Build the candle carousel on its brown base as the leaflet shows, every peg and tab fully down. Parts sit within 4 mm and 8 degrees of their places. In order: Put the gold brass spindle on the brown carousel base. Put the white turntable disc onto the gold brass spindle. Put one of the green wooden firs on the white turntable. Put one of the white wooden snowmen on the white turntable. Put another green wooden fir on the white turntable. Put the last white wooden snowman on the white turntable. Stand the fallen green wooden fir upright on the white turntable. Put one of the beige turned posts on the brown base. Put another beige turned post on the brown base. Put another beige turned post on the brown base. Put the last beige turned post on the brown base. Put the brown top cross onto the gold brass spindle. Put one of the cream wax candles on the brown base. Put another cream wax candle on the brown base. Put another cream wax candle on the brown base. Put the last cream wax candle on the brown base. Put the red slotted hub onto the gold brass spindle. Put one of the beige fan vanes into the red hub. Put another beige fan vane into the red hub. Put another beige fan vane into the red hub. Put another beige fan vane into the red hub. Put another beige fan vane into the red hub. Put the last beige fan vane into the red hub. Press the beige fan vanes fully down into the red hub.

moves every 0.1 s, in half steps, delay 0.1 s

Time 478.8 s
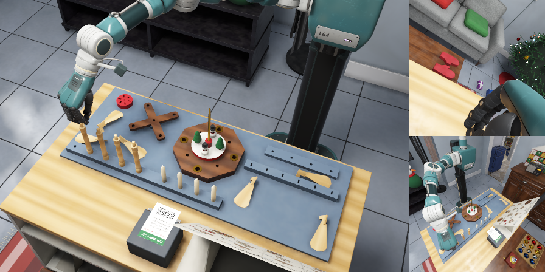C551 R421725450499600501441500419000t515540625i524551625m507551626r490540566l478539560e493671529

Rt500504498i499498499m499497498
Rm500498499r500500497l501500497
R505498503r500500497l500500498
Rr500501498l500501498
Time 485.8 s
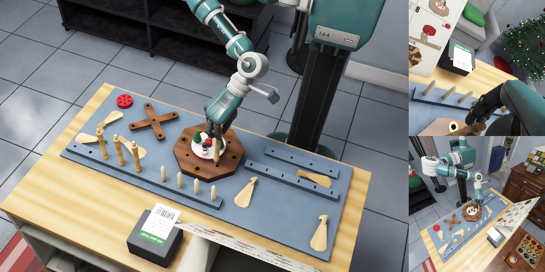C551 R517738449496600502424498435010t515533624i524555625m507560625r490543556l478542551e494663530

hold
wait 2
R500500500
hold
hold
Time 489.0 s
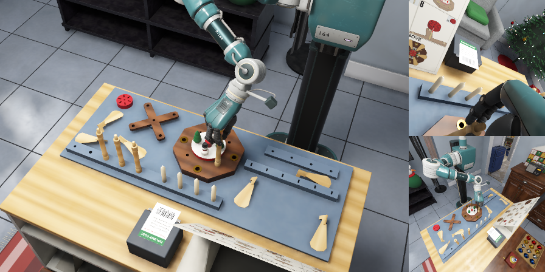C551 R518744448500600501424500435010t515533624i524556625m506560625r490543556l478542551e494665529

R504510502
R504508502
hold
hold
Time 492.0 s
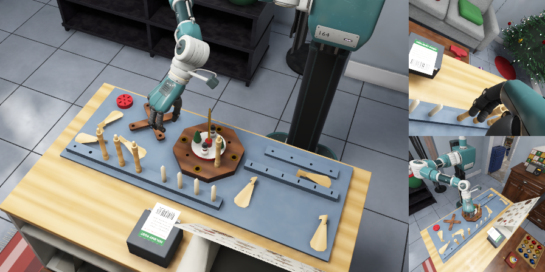C551 R477731453500600501426501432032t515523624i524570625m506570626r490540566l479539559e489670552

R390486514498498501500e498508504
R391498516500498500500e499510496
R391506516500496500500e498510483
R394518513e499512472
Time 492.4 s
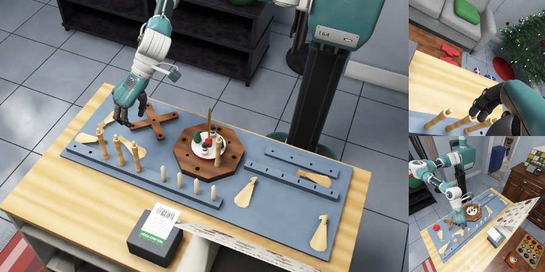C551 R452729455501600500428501431032t515523624i524570625m506571626r490540566l479539559e489671553

R397530513498496501500e498518462
R413532510
R433528508498498501500
R463518506
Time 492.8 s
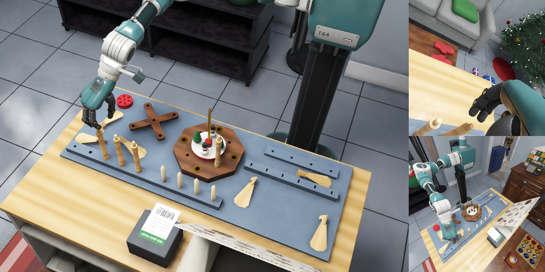C551 R430734458501600500429500429032t515523624i524570625m506571626r490540566l479539559e489674546

R487506503
hold
hold
hold
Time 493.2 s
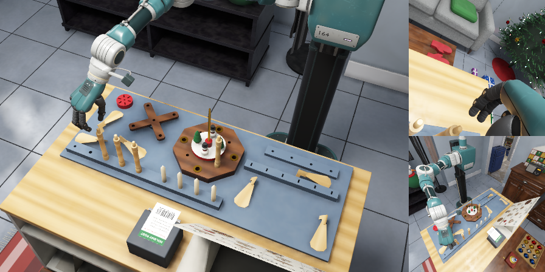C551 R424737458500600499430500429032t515523624i524570625m506571626r490540566l479539559e489677543

hold
hold
R505498503
hold
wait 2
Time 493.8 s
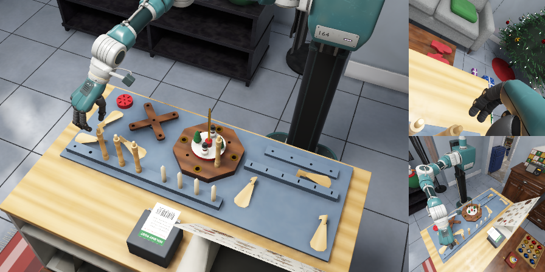C551 R424737458500600499430500429032t515523624i524570625m506571626r490540566l479539559e489677543

R512516495501498502500
R518536490
R515548490
R510546494
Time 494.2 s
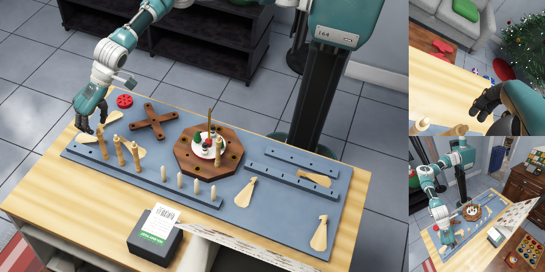C551 R426741457500600500430500428032t515523624i524570625m506571626r490540566l479539559e489678542

R509528498500500500500
hold
hold
hold
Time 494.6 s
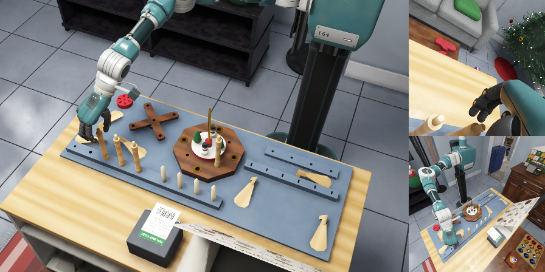C551 R427747456500600500430500428032t515523624i524570625m506571626r490540566l479539559e489680541

Rt500503500i500497500m500497500
Rt500505500i500495500m500494500
Ri500495500
Rt500504500i500495500m500494500
Rt500504500i500495500m500494500
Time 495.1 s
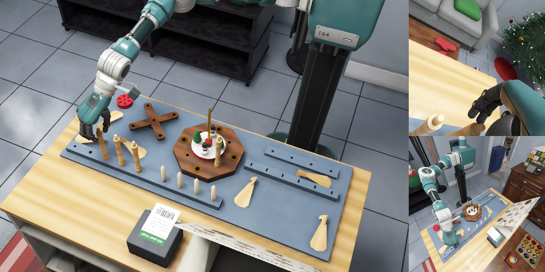C551 R427747456500600500430500428024t515527624i524566625m506566626r490540566l479539559e489680541

Rt500504500i500495500m500494500
Rt500504500i500494500m500494500
Rt500499500i500494500m500499499
Ri500494500
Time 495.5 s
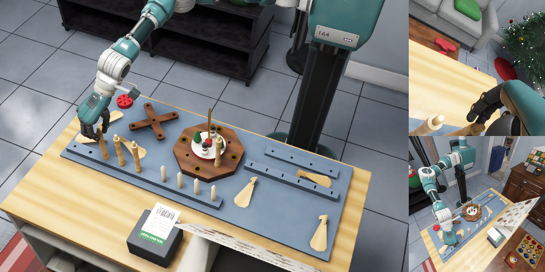C551 R427747456500600500430500428015t515530625i524560626m506560626r490540566l479539559e489680541

Ri500494500
Rt500502500
Rt501509498i499498499m500497499
Rt501513497i498498498m500495498r500500497l501500497
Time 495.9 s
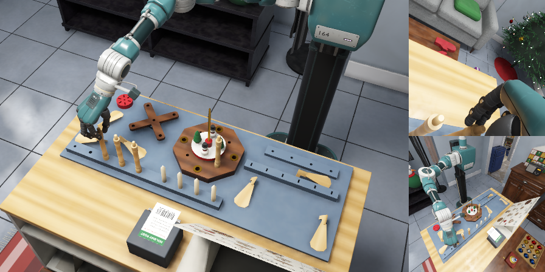C551 R427747456500600500430500428013t515529625i524554626m506560625r490540566l479539559e489680541

Rt501513496i498497498m500494498
R504494502t501513496i499495497m499493497r500500497
R504474502m499492497r500500497l501501497
R508454503
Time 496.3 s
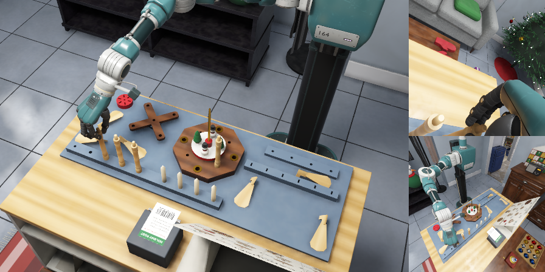C551 R427747456500600500430500428010t515532624i523554625m507560625r490540563l479539557e489680541

R532450512i499496499r500500497e498474525
R558458521501502502500r500500497l500500498
R583462531
R598466536500502500500t500514496i498495498m500490496r500501498l500501498
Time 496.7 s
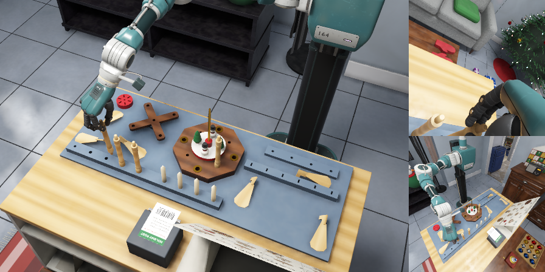C551 R433738458499600500430500428009t515533624i524553625m506560625r490540560l479540554e488675548

R607468537500502500500t500516495m500489495r500501498
R607470534501502502500t501518494i498494498l500501499
R607470534r499501499
R607468534502502499500t501518494i499493498m499487495l500501499
